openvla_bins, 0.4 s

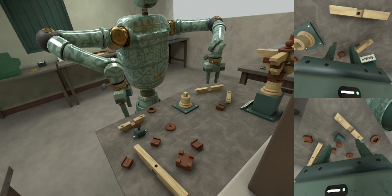R -93 56 656, 22 84 49, 3 -51 86, 75. L 412 -106 847, 10 86 50, 99 -9 -5, 40. Base. Camera 510, -11 -86 -50

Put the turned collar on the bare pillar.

173 122 188 123 82 91 175 178 145 131 135 175 155 92 128 128 128
